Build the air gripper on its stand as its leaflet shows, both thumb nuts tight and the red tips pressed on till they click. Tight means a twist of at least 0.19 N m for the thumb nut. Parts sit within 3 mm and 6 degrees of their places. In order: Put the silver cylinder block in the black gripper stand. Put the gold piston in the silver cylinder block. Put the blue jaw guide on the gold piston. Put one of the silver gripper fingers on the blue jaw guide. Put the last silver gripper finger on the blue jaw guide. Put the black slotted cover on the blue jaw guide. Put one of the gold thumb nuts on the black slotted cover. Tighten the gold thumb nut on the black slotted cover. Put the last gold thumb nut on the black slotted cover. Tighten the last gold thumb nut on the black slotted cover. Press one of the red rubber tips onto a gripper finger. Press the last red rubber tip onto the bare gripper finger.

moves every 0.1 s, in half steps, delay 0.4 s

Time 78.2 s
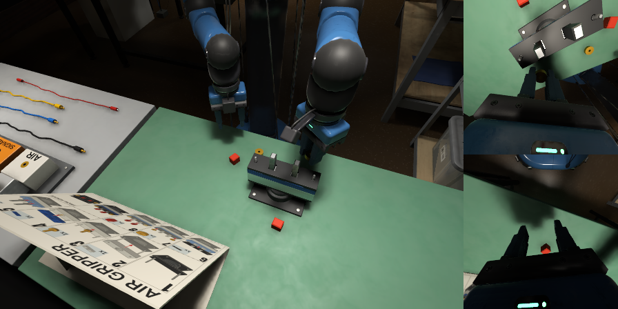C553 R490633375500600500600500509053e470582453 L537614325500600501449499586022e560566401

hold
hold
hold
L500500500
L500504500
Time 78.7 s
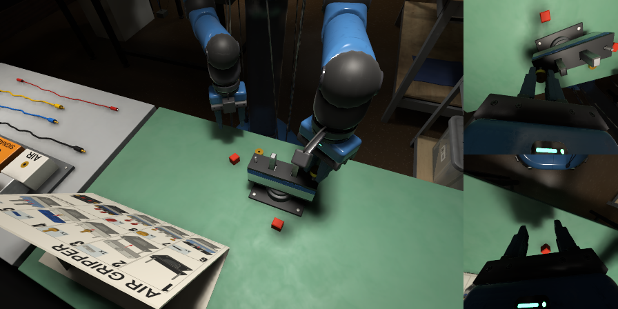C553 R491633376500600500600500509053e470582453 L537614318500600500442500582022e559562394

L500508500
L499510502
L499510502
L502510501
L502510501
L500510500
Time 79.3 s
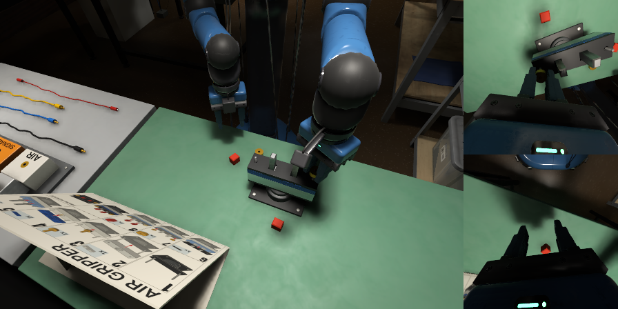C553 R491633376500600500600500509053e470582453 L537615318500600500442500582022e559562395

L500510500
L500510500
L499508502
L499504502
L499504502502500501500
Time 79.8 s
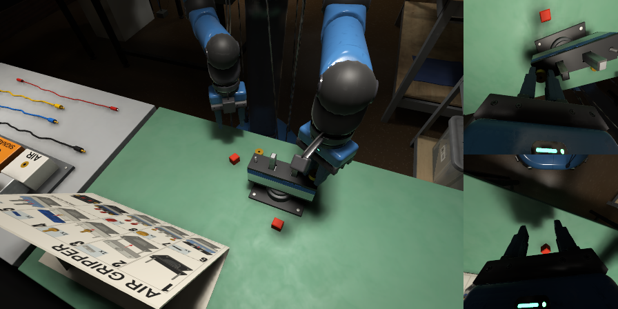C553 R491633376500600500600500509053e470582453 L537618318500600500442500582022e560562395

hold
hold
hold
L500502500500506500500
L500502500500546500500
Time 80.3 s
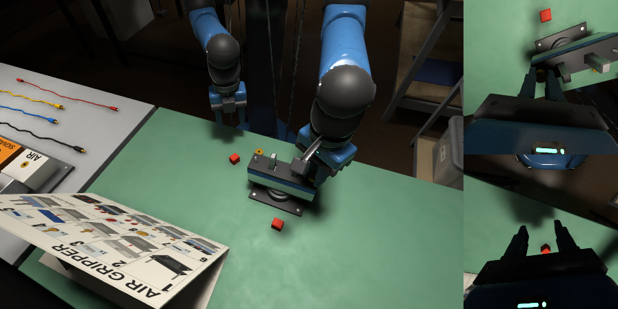C553 R491633376500600500600500509053e470582453 L537619318500600500442500582022e560562395

L500502500500588500500
L500502500500606500500
L500502500500610500500
L500502500500612500500
L500502500500612500500
L500502500498612499500
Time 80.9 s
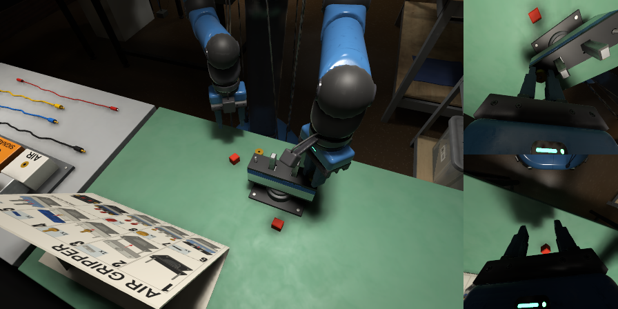C553 R491633376500600500600500509053e470582453 L537619318500600500492500600022e560562395

L501502498498612499500
L499502497500610500500
L499502497500610500500
L499502497498612499500
L499502497498612499500
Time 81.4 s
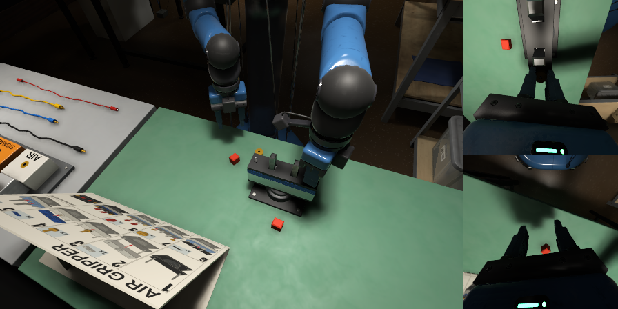C553 R491633376500600500600500509053e470582453 L537619318500600500576500565022e560562395

L499502497500610500500
L499502497498610499500
L499502497497612501500
L498502499500612500500
L498502499498610499500
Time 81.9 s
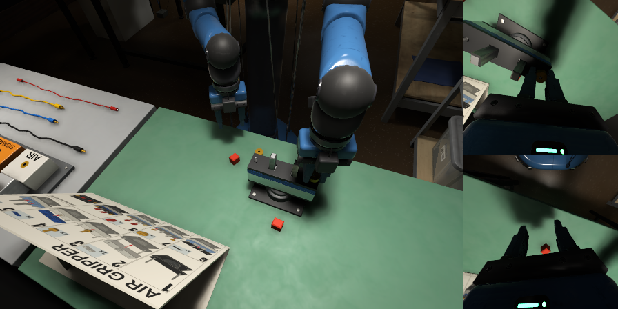C553 R491633376500600500600500509053e471582453 L537619318500600500594500467022e560562394

L496502498499610502500
L496502498500612500500
L498502499498612499500
L498502499499612502500
L498502499500612500500
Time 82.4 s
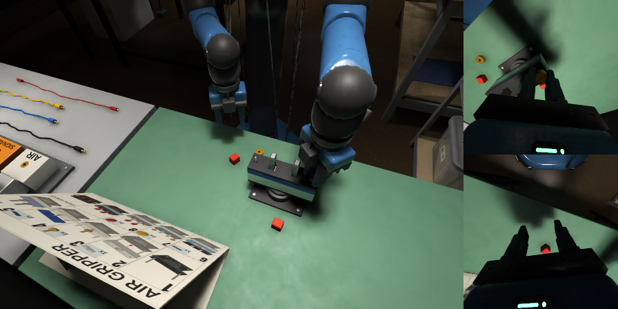C553 R491633376500600500600500509053e470582453 L537619318500600500520500402022e560562394

L498502499498610499500
L497502501497610501500
L497502501499612502500
L497504501500604500515
L497504501500564500510
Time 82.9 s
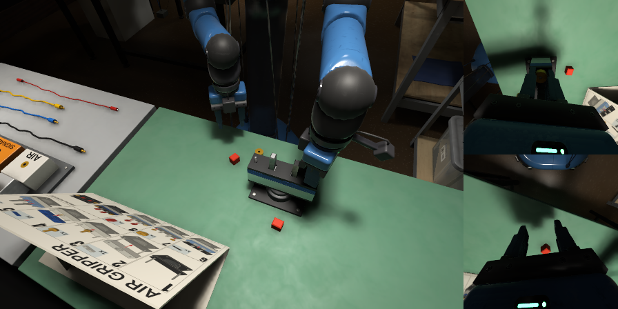C553 R491633376500600500600500509053e470582453 L537619318500600500425500434022e560562394

L497504501500524500500
hold
hold
hold
L500498500500492500500
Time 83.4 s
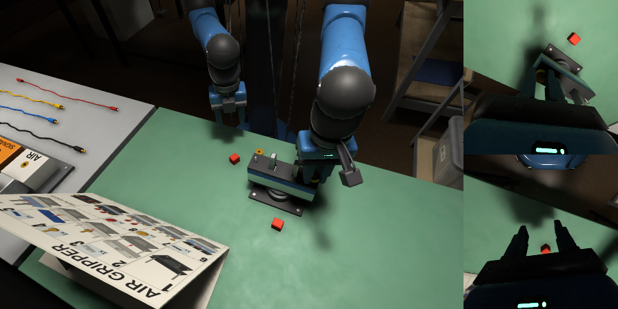C553 R491633376500600500600500509053e470582453 L537619318500600500400500508022e559562394

L502498501499454502500
L500498500499412502500
L500500500500394500500
L500500500502392501500
L500500500502390501500
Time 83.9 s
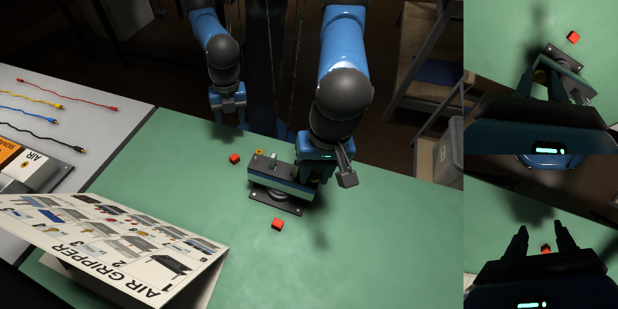C553 R490633376500600500600500509053e470582453 L537620318500600500400500502032e560562395

L500498500500390500500
L500498500500390500500
L499500502500390500500
L500500500502390501500
L500500500502390501500
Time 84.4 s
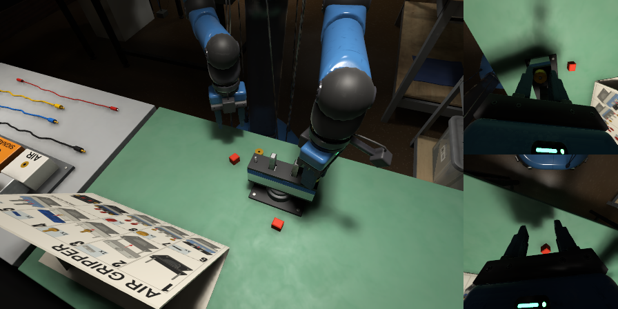C553 R491633376500600500600500509053e470582453 L537620318499600500445500417032e560562395

L500498500500392500500
L500500500500392500500
L500500500500390500500
L502498501502390501500
L499498502502390501500
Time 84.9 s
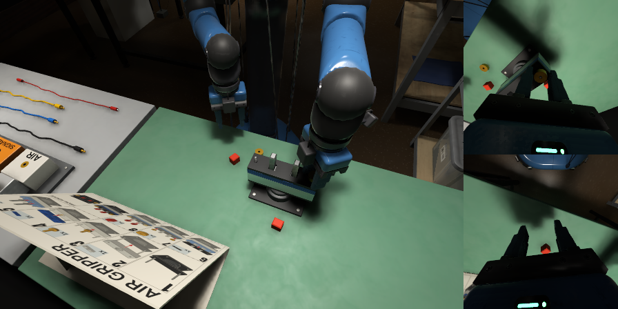C553 R491633376500600500600500509053e470582453 L537620318499600500544500410032e560562395

L500500500500390500500
L500500500500390500500
L500500500500390500500
L500500500500390500500
L499498502500390500500
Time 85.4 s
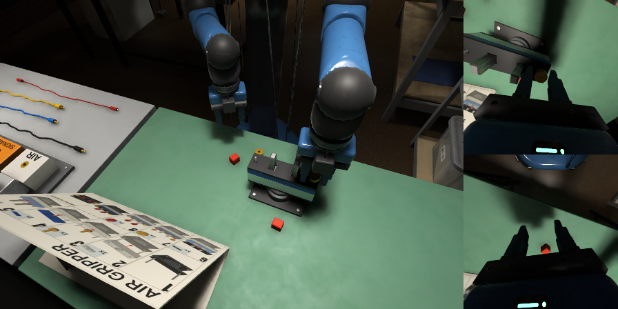C553 R491633376500600500600500509053e470582453 L537619318500600500600500492032e559562394

L499498502499392502500
L500500500499390502500
L502500501500390500500
L500500500502390501500
L500500500502390501500
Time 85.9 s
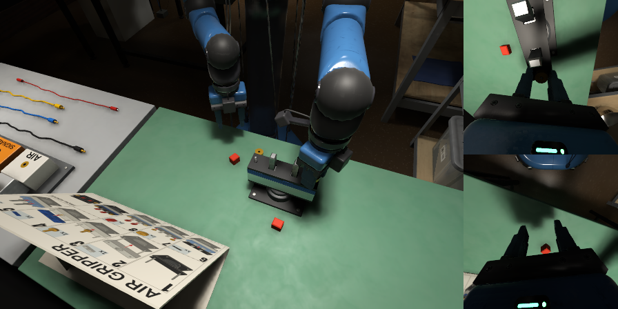C553 R491633376500600500600500509053e470582453 L537619318500600500557500582032e559562395

L500498500500392500500
L500498500500392500500
L499500502500398500500
L500500500500436500500
L500500500500478500500
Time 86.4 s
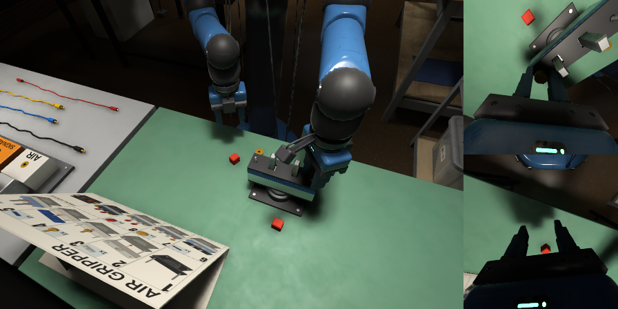C553 R491633376500600500600500509053e470582453 L537620318500600500458500591032e560562394

hold
L500500500500500500481
hold
hold
hold
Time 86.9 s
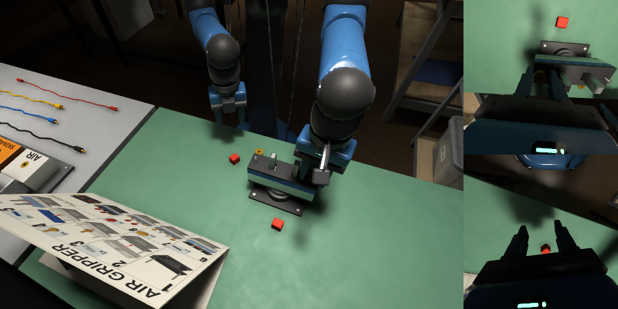C553 R491633376500600500600500509053e470582453 L537620318500600500414500551032e560562394

hold
L499498502
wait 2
L499498502500546500500
L499498502500592500500
L499498502500608500500
L500498500498610499500
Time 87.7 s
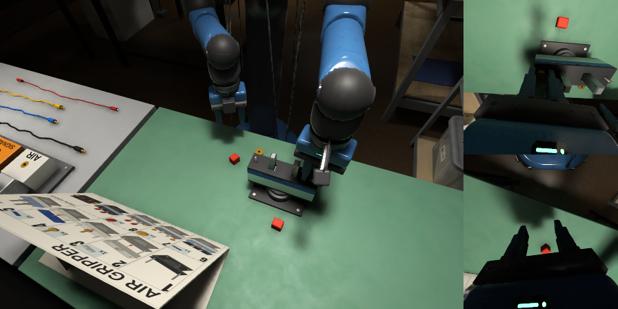C553 R491633375500600500600500509053e470582453 L537620318500600500414500552024e560562394

L500498500498610499500
L500498500498610499500
L500498500500610500500
L501498498500610500500
L501498498498610499500
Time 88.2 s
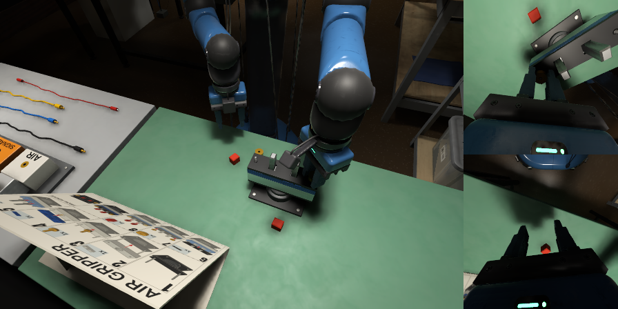C553 R491633376500600500600500509053e470582453 L537620318500600500483500599024e559562394

L501498498498610499500
L501498498500610500500
L499498497500610500500
L499498497497610501500
L499498497497610501500
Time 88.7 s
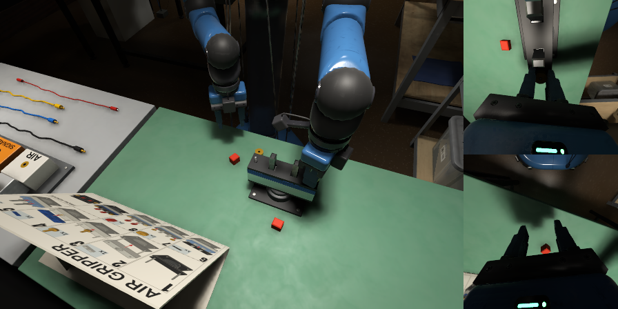C553 R491633376500600500600500509053e470582453 L537620318500600500577500564024e559562395

L499498497500610500500
L499500497500610500500
L497500497497610501500
L497500497497610501500
L496500498500610500500
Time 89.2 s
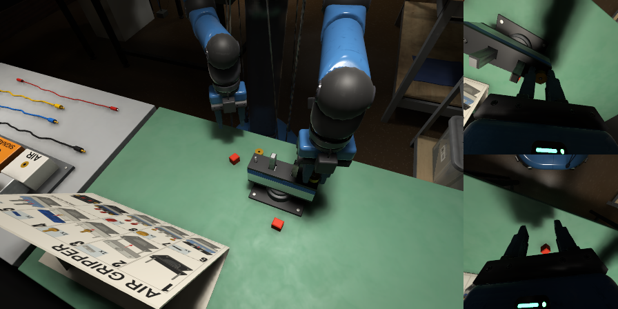C553 R491633376500600500600500509053e471582453 L537620318500600500594500466024e560562395

L496500498500610500500
L496500498498610499500
L496500498499610502500
L496500500499610502500
L496500500497610501500
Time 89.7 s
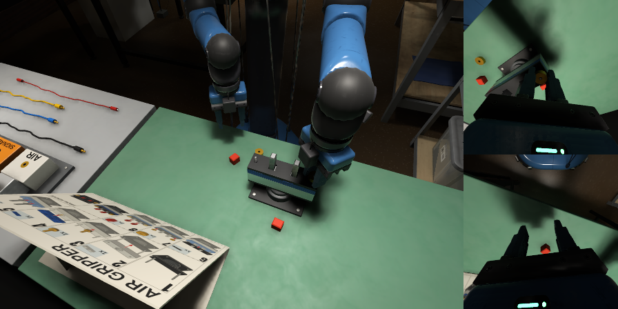C553 R491633376500600500600500509053e470582453 L537620318500600500518500402024e560562394

L496500500498610499500
L497500501500610500500
L497500501500610500500
L497500501500602500515
L497500501500564500508
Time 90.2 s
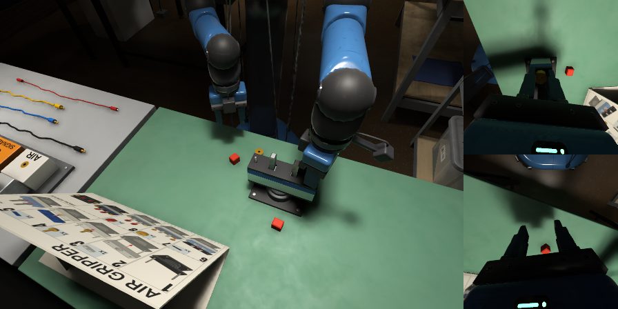C553 R491633375500600500600500509053e470582453 L537620318500600500424500435024e559562394

hold
hold
L499500502500500500500
hold
L500498500500492500500
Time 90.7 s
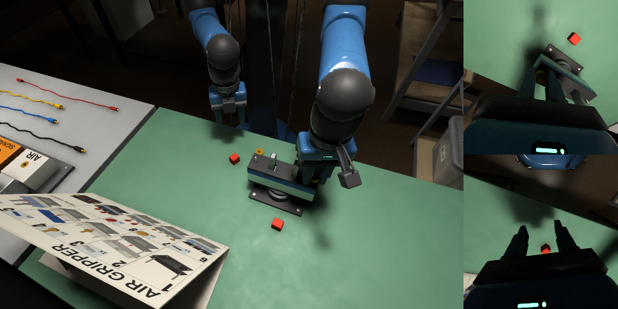C553 R491633376500600500600500509053e470582453 L537620318500600500400500509024e559562394

L500498500500454500500
L500500500500412500500
L500500500500394500500
L500500500500392500500
L500498500499390502500
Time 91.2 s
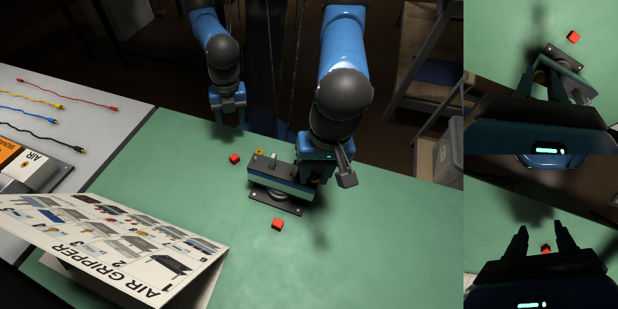C553 R490633376500600500600500509053e470582453 L537620318500600500400500495032e559562394

L502498501499390502500
L501500503502390501500
L499500502502390501500
L500500500500390500500
L500500500500390500500
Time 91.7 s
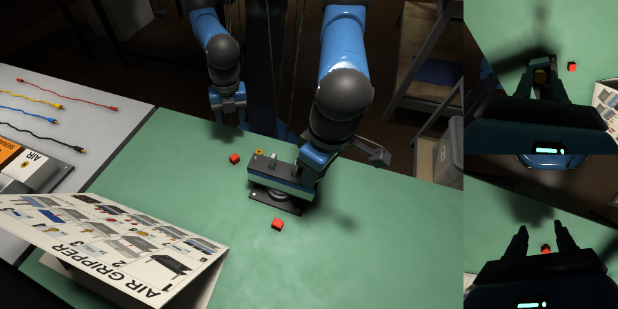C553 R491633376500600500600500509053e470582453 L537620318499600499444499417032e560562395

L500500500502390501500
L500498500502392501500
L500498500500392500500
L500500500500390500500
L499500502500390500500
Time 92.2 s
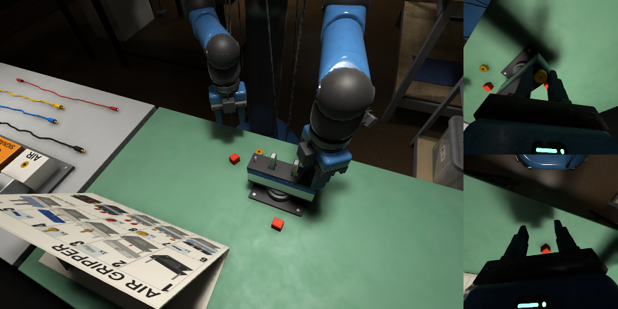C553 R491633376500600500600500509053e470582453 L537620318500600500544500410032e560562395

L500498500500390500500
L500500500502390501500
L500500500502390501500
L500498500500390500500
L500498500500392500500
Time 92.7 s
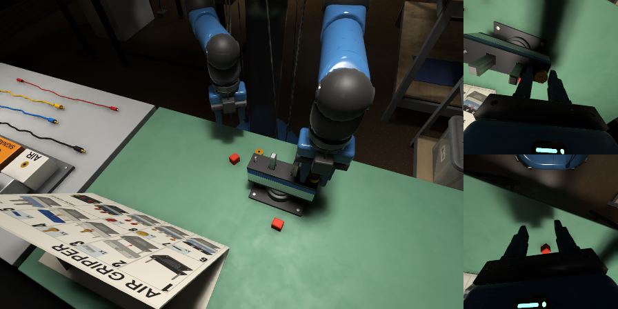C553 R491633376500600500600500509053e470582453 L537620318500600500600500492032e559562395

L499500502500390500500
L500500500500390500500
L500500500500390500500
L500498500500390500500
L500498500500390500500
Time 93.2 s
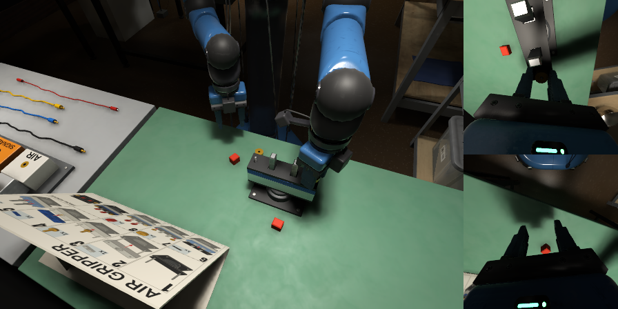C553 R491633376500600500600500509053e470582453 L537620318500600500558500582032e559562394

L500500500500390500500
L500500500500390500500
L500498500500398500500
L500498500500438500500
L501500503500478500500
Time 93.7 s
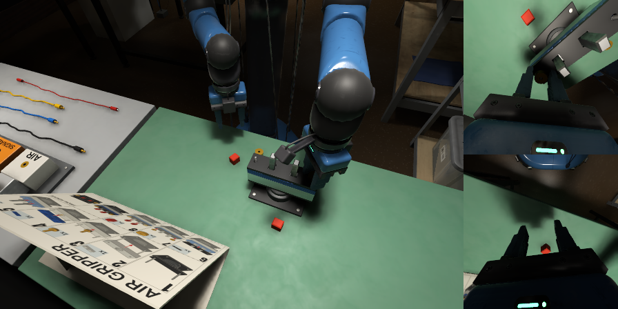C553 R491633376500600500600500509053e470582453 L537620318500600500458500591032e559561394

hold
L500500500500500500481
hold
hold
hold
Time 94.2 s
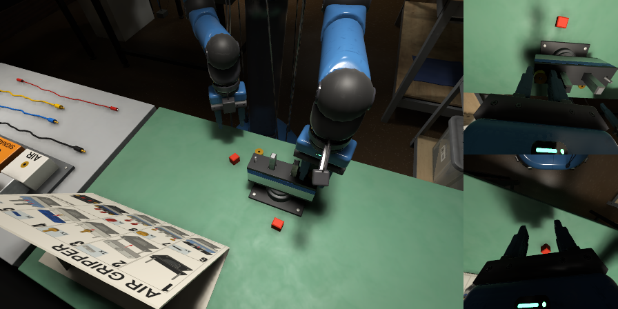C553 R491633376500600500600500509053e470582453 L537620318500600500414499552032e560562394

hold
hold
hold
hold
L499498502498546499500
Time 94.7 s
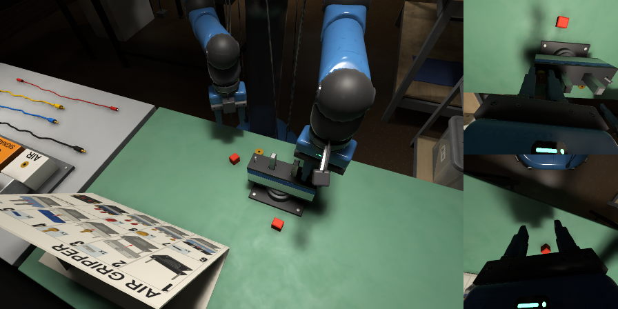C553 R491633376500600500600500509053e470582453 L537620318500600500414500552023e560562394

L499498502498594499500
L500500500500608500500
L500500500500610500500
L500500500500610500500
L500500500500610500500
L500500500500610500500
L500500500500610500500
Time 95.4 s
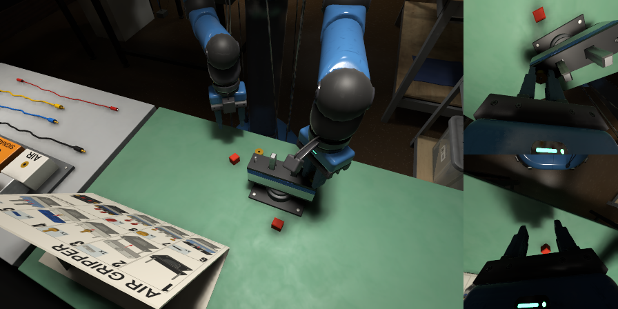C553 R491633376500600500600500509053e470582453 L537620318500600500474500596023e559562394

L501500498500608500500
L501500498500610500500
L501500498498610499500
L499500497498610499500
L499500497500610500500
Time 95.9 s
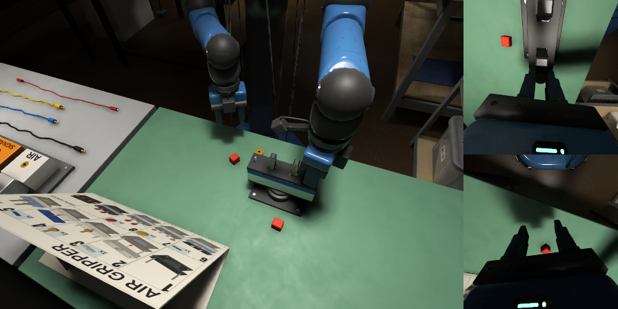C553 R491633376500600500600500509053e470582453 L537620318500600500570500572023e559562394

L498500499500610500500
L498500499500610500500
L498500499500610500500
L498500499500610500500
L498500499500610500500
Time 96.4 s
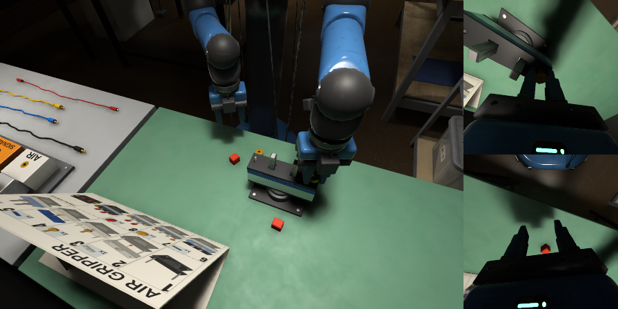C553 R491633376500600500600500509053e471582453 L537620318500600500597500476022e560562395

L498500499500610500500
L498500499500608500500
L498500499500608500500
L498500499500610500500
L498500499500610500500
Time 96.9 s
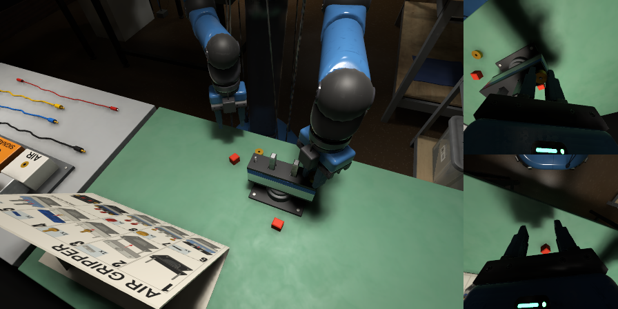C553 R491633376500600500600500509053e470582453 L537620318500600500518500402022e560562394

L498500499500610500500
L498500499500610500500
L498500499499610502500
L498500499499610502500
L498500499499602502515
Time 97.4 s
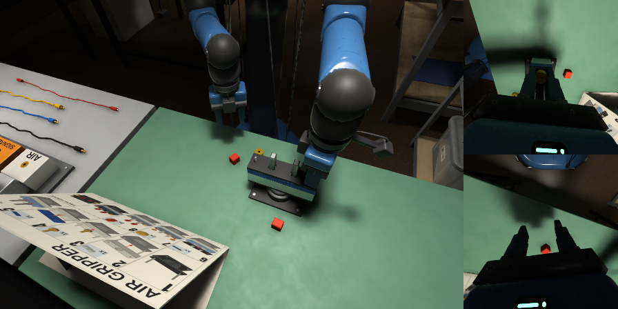C553 R491633376500600500600500509053e470582453 L537620318500600500432500427022e560562394

L498500499499564502510
hold
L498500499500504500500
L500500500500494500500
L499500502500454500500
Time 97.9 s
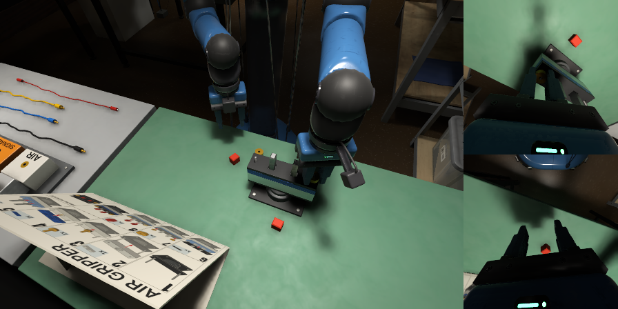C553 R491633376500600500600500509053e470582453 L537620318500600500400500508025e559562394

L501500503500414500500
L501500503500396500500
L500500500500394500500
L500500500500392500500
L500500500500392500500
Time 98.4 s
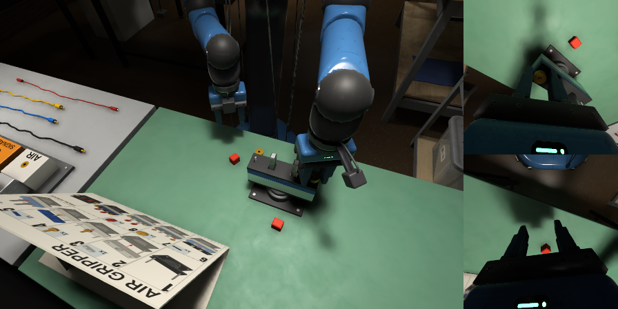C553 R491633376500600500600500509053e470582453 L537620318500600500403500476032e559562394

L500500500500394500500
L500500500500394500500
L499500502500392500500
L499500502499392502500
L500500500499394502500
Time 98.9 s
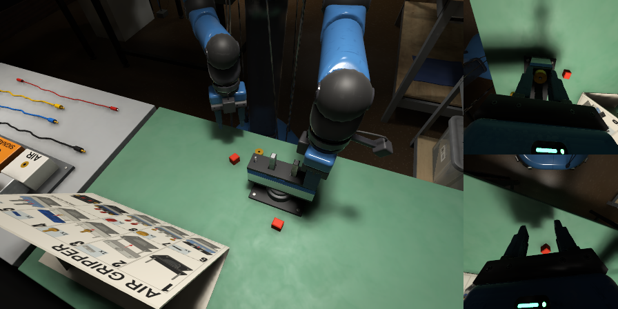C553 R491633376500600500600500509053e470582453 L537620318500600500469500405032e559562394

L500500500502394501500
L500500500502392501500
L500500500500392500500
L500500500500394500500
L500500500500394500500
